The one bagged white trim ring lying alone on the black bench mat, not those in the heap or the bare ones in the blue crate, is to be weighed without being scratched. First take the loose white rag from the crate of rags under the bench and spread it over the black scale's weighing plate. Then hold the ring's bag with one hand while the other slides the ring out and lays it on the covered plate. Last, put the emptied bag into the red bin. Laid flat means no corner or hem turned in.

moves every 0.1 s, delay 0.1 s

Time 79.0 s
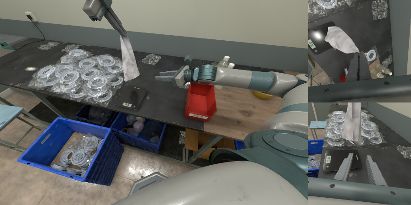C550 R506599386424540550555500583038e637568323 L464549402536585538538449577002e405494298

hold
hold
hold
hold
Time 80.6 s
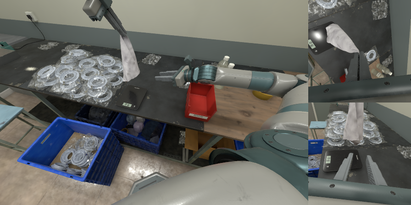C550 R506599386424540550555500583038e637568323 L464549402536585538538449577002e405494298

hold
hold
hold
hold
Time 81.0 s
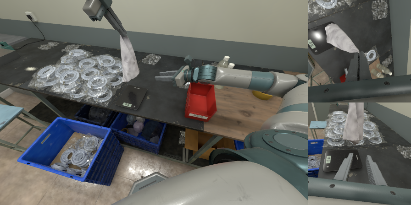C550 R506599386424540550555500583038e637568323 L464549402536585538538449577002e405494298

hold
hold
hold
hold
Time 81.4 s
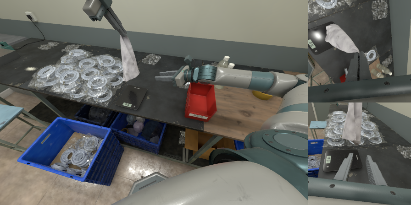C550 R506599386424540550555500583038e637568323 L464549402536585538538449577002e405494298

hold
hold
hold
hold
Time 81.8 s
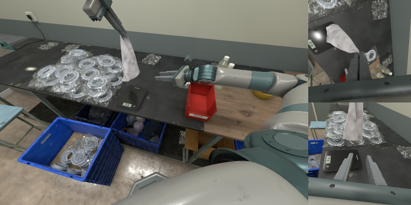C550 R506599386424540550555500583038e637568323 L464549402536585538538449577002e405494298

hold
hold
hold
hold
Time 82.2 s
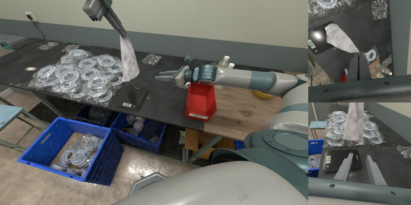C550 R506599386424540550555500583038e637568323 L464549402536585538538449577002e405494298

hold
hold
hold
hold
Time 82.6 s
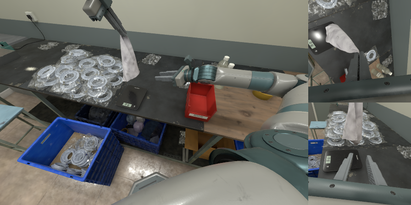C550 R506599386424540550555500583038e637568323 L464549402536585538538449577002e405494298

hold
hold
hold
R498499500500497500492
R496499503500493499500
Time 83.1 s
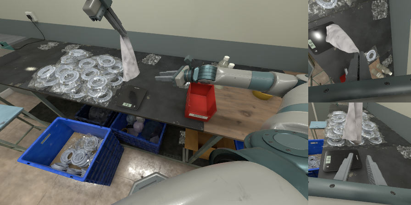C550 R506599386423541550555500584030e637568323 L464549402536585538538449577002e405494298

R494499506500489499500
R493498508500487500500e493485511
R493498509500487500500
R494497510500487500500
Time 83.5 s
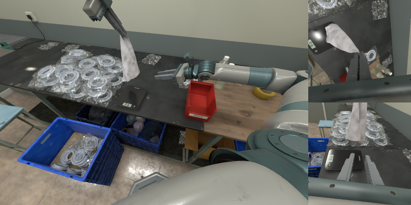C550 R504599389418541539543500590030e636564326 L464549402536585538538449577002e405494298

R495497509500488500500
R495497508500487500500
R493498509500485500500
R491497511500482500500
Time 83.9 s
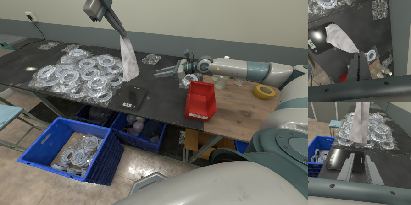C550 R502599393413542526529500596030e633563330 L464549402536585538538449577002e405494298

R490496513500479500500
R489496513500477501500 L499499498
R489496513500476501500
R489497511500476501500
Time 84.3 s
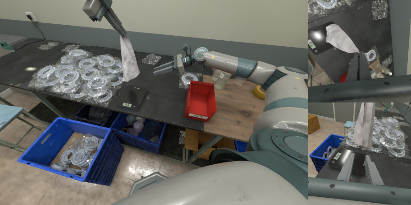C550 R499598398409541503504501600030e623570338 L464549402536585538538449577002e404494298

R488497509501477500500
R487498507501477500500
R485499506500477500500
R485499505500477500500
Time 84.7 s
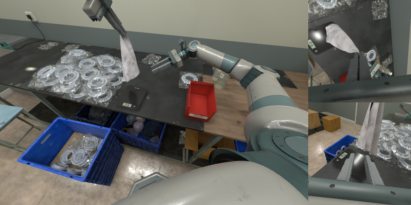C550 R495598402411541478477500597030e607574348 L464549402536585538538449577002e404494297

R484499505500477500500
R485499504501477500500
R486500504500478499500
R487500503500479499500
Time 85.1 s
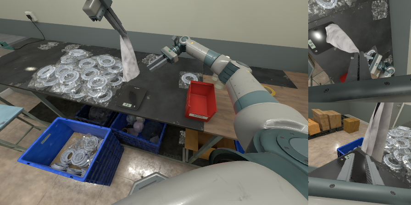C550 R491598404420540455451500587030e585573358 L464549402536585538538449577002e405494297

R489499502500483499500
R492499501501487499500
R495499499501492499500
hold
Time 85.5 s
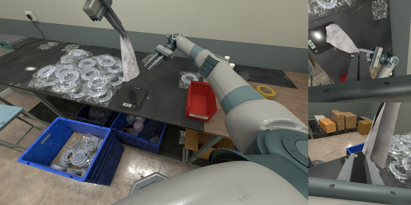C550 R488598405429540442437500578030e565569363 L464549402536585538538449577002e405494297

hold
hold
R500499497500500500500
hold
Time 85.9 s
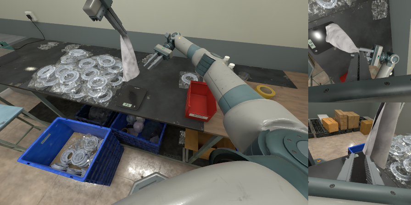C550 R488598405430541442436500577030e563568363 L464549402536585538538449577002e405494297

hold
hold
hold
hold
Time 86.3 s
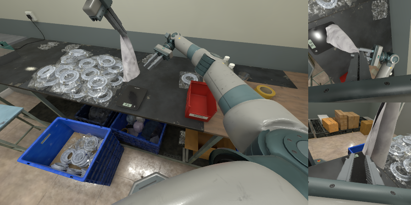C550 R488598405430541442436500577030e563568363 L464549402536585538538449577002e405494297

hold
hold
hold
hold
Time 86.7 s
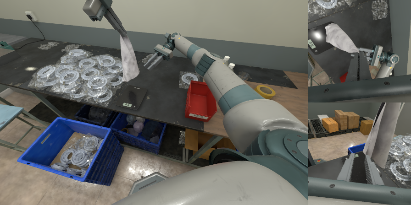C550 R488598405430541442436500577030e563568363 L464549402536585538538449577002e405494297

hold
hold
hold
hold
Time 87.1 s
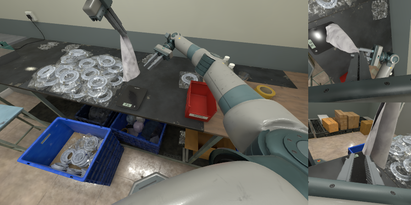C550 R488598405430541442436500577030e563568363 L464549402536585538538449577002e405494297

hold
hold
hold
R498499498500500500506
R493501501500503500500
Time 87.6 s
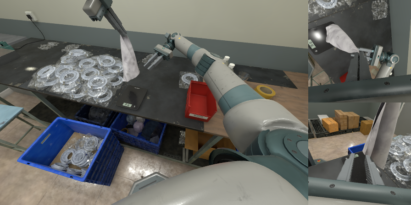C550 R488598405430541442436500577036e563568363 L464549402536585538538449577002e405494297

R486504504500506500500
R479508506500508500500
R475510505500508501500
R474510499
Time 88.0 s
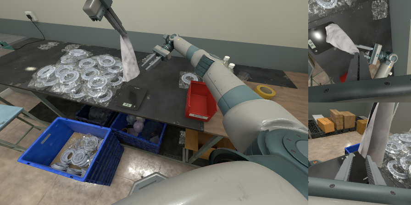C550 R482601408426540447442501581036e562570363 L464549402536585538538449577002e405494297

R476510493500500502500
R479509488499496502500
R482507487499495502500
R487504489499496501500
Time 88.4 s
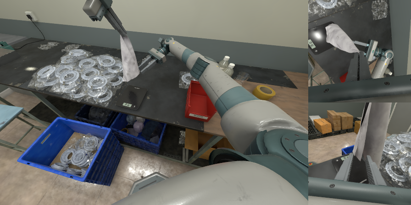C550 R475605406426538445440500580036e556573363 L464549402536585538538449577002e405494297

hold
hold
R500498497500500500464
hold
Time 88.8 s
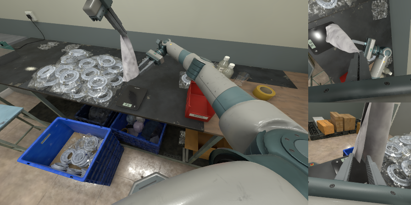C550 R473605405427537443439500579021e554573363 L464549402536585538538449577002e405494297

hold
hold
hold
hold
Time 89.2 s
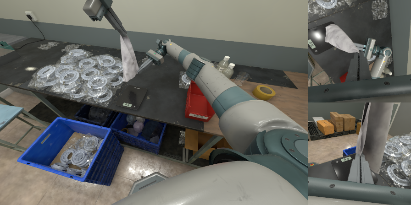C550 R473605405427537443439500579002e554573363 L464549402536585538538449577002e405494297

hold
hold
hold
hold
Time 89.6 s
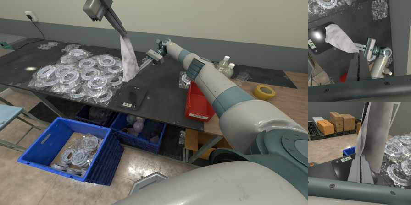C550 R473605405427537443439500579002e554573363 L464549402536585538538449577002e405494297

hold
hold
R500499495
hold
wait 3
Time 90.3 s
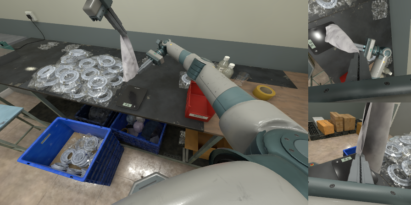C550 R473605404427537443439500579002e555573363 L464549402536585538538449577002e405494297

hold
hold
hold
R502496499501503499500 L498500502500499499500
R504494501501507498500 L496501505501497498500
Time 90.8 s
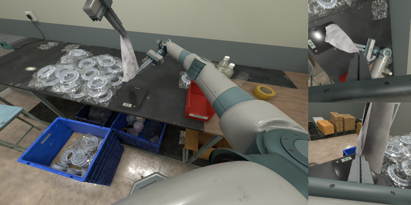C550 R473605404427537443439500579002e555573363 L464549402536585538538449577002e405494297

R509490504501512496500 L494503509501496496500
R513487507501517495500 L494504512502495496500
R516483509502520495500e560495492 L492505516502494494500
R518482510502522494500 L491507519502492494500
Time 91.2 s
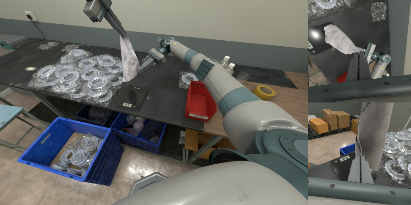C550 R476602407421542455451502587002e573573361 L463550406538583541532447578002e404497299

R518481510502523494500 L489508522502491493500
R518482511502524494500 L489510524503491492500
R518482512502524494500 L488512525503490492500
R519482512502524494500 L488512526503490492500
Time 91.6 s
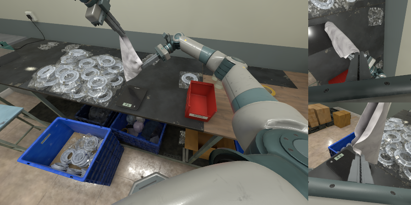C550 R482597411416549478476502597002e592569356 L459553414540579546520443579002e403502302

R519482512502523493500 L489514527503490492500
R519482513501523493500 L490515527503490491500
R518482514501523494500 L491517527504490491500
R517482515500524494500 L491517527504489491500
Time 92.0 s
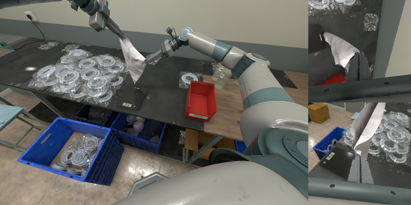C550 R489591416417556502503501600002e604561352 L456558424542573553506439579002e403510305

R516482515499524494500 L491518527503490492500
R516482516499524494500 L492519527503490492500
R516482516498524495500 L493520526503490492500
R515482517498524495500 L493520525503490492500
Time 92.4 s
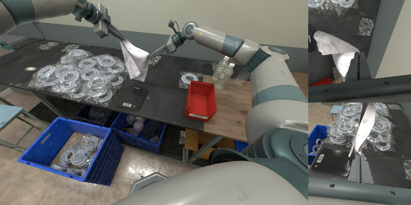C550 R494586421424561523530501595002e610553349 L453565433542568560491437577002e405518309

R515482517498524495500e501475499 L493520523503491492500
R514482516498524495500 L494518522503491493500
R514483515498523495500 L495516518503493494500
R514484513498521496500 L496513514502494495500
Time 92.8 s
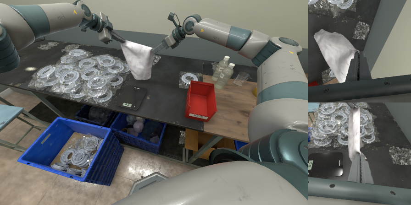C550 R500581427437566541555501584002e610545349 L451572442542562566477436574002e407526313

R511487510498517496500 L496510511502495496500
R509490507499513497500 L497508509501495497500
R506493504 L496504505
R504496501500504499500
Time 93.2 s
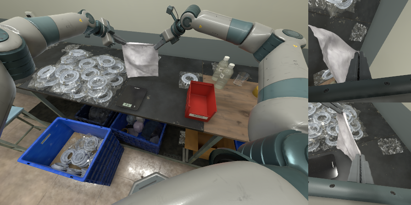C550 R503577431448569550570500572002e608542350 L452576446541559569470437572002e410531315

R503498499500502500500
hold
hold
hold
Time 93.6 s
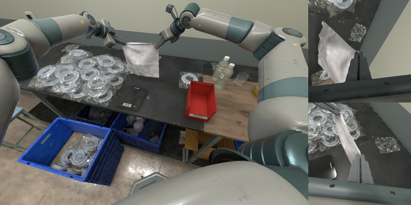C550 R503576432449569551571500570002e608542350 L452577447541559569470437572002e410531315

hold
hold
hold
hold
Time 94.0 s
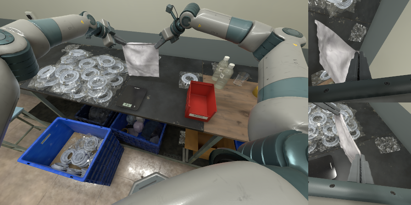C550 R503576432449569551571500570002e608542350 L451577447541559569470437572002e410531315

hold
hold
hold
hold
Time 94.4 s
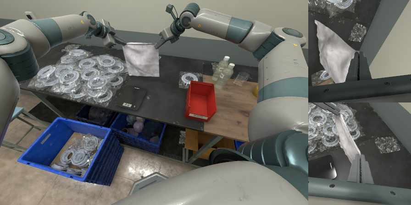C550 R503576432449569551571500570002e608542350 L451577447541559569470437572002e410531315

hold
hold
hold
hold
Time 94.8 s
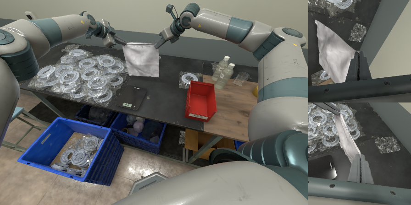C550 R503576432449569551571500570002e608542350 L451577447541559569470437572002e410531315

L495500498501499501500
R500505496500500499500 L493507496501502502500
R499511494 L490515493502504504500
R497519491499501497500 L487525489502508506500
R496522488499501497500 L485531484503511507500
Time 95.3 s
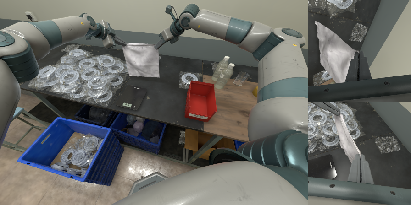C550 R503579431450570551571499570002e607543350 L451580446543559569473436572002e407534315

R494525484499501496500 L484529479503514508500
R494526480499501495500 L484524475504515509500
R493524474499501494500e493503504 L485517473504516510500
R493522468498502492500e493500504 L486513471504516510500
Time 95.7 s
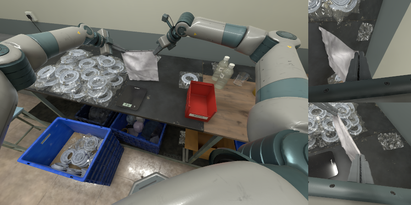C550 R500587426453572551571497570002e606545351 L448589440549560563490432572002e399540312

R493520464498502492500e490497505 L487512470504517510500
R492521463498502491500 L488512470504517510500
R492523463498501491500 L488515471504518511500
R492525464498501491500 L488518472504518511500
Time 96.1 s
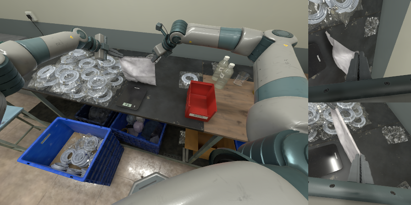C550 R497594416461577551572491569002e603543353 L445593431554563556512429569002e391542309

R493528465497501491500 L489521472504519511500
R493530465497502491500 L490524472504519511500
R492532465498502491500 L490525472504519511500e494511498
R492533465498501491500 L490526472504519511500
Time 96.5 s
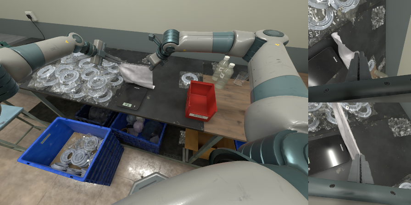C550 R495603405469581549572486568002e598545356 L442601422558567547534428561002e387546306

R492532466498501492500 L489527472504519511500
R493532467498501492500 L490527472504519510500
R493531467498501492500e473508510 L490526472504519510500
R493530468498501492500 L491525472504518510500
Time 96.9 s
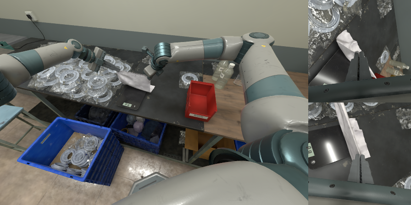C550 R492614395477584549572481567002e590548359 L440610414559572537554431548002e384549305

R493529468498501492500 L491524472504518510500
R493528468498501492500 L491524472504518510500
R493527468498501493500 L491523473503518510500
R493525470498501493500 L491523472503518510500
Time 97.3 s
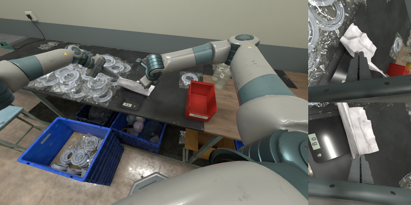C550 R489623385485587547571476567002e581551362 L437619405558577529570436532002e381552303

R494522472498501494500 L491523472503518510500
R494521473499501495500 L491524471504518510500
R495518474499501496500 L491524470504517509500
R495516476499501496500 L491522469503515509500
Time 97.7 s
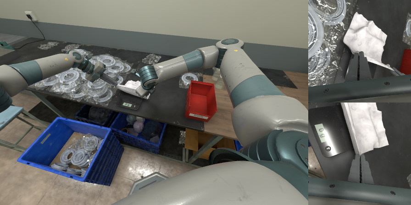C550 R487631376491588546570473566002e573556364 L435627396554582520581443514002e379554301

R495515477499500496500e478507503 L490520468503514508500
R495514478 L490519468502513507500
R495513478500500497500 L490518468502512506500
R496512479500501497500 L491518468502511506500
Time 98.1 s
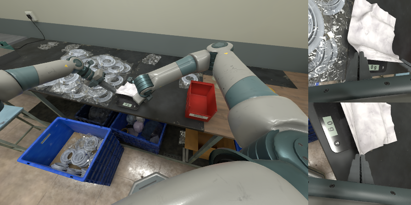C550 R485637369495589545569471566002e567559364 L432635387550585515586450499002e374554297

R496511481 L492516471502510506500
R497509484499501498500 L493513475502508505500
R499506489 L495508483501505503500
R500502494500500499500
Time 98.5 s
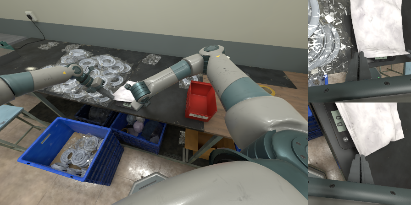C550 R484641363497590545569469566002e562562365 L429641377546588512589455489002e369554293

hold
R501499499
hold
hold
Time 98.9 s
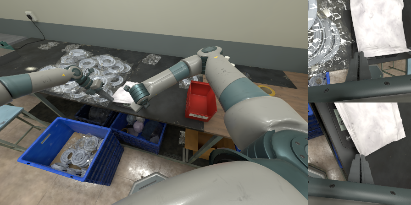C550 R483641362498589545568469566002e561562365 L429641376546588511589455488002e369555293

R501499499500500500532 L500499499500501501532
hold
hold
L501499499500500500500
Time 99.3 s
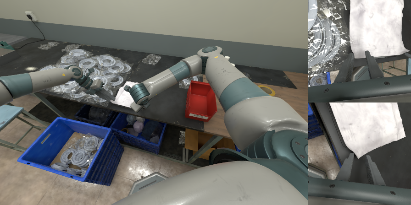C550 R484641362498590544568469566034e561562365 L429641376545588511589456487034e369554293

hold
hold
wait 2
R501495497 L498494499
R503487495 L495487498
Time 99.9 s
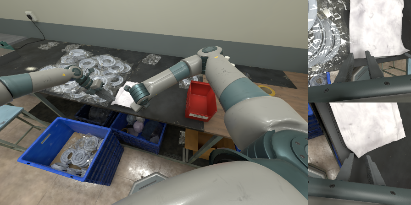C550 R484641362498590544568469566034e561562365 L429641376546588511589456487034e369555293

R506477492 L491476499
R508467491500501501500 L489467499500499499500
R511463496499505503500e517478501 L495464502500495498506
R515465508498509507500e529479498 L506468506500491496500
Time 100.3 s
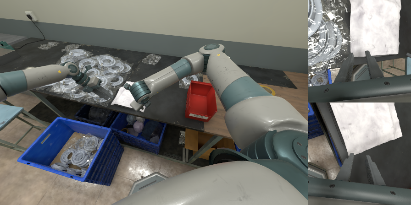C550 R485634360497590544569470566034e564557365 L426634376546588511589455488034e367550291

R519471520497513510500 L518475510500487494500
R521476529496516512500 L525482513500486493500
R522479534496518513500 L529485514500485493500
R523480536496519513500 L530487514500485493500e508493507
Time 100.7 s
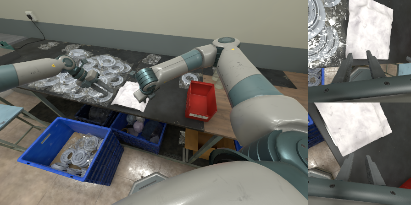C550 R491624367494591542581480555034e578552363 L431626380550585518586450500040e367547291

R526482538497519512503 L529488513500484493500
R530483539498520511500 L529488513500484492500
R536485541498521509500e540496486 L528488513500485492500
R541488542498522507500 L528488514500485492500
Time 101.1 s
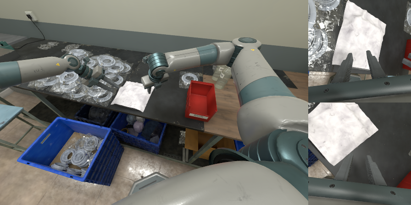C550 R500618380490591540593494536037e593551358 L440621385552581527580443516040e369543293

R546490543499522505500 L528488514500485493500
R550493543499522503500 L528488514501484493500
R553495542499522501500 L527487514501484493500
R554495542499522500500e519498491 L527488513501485493500
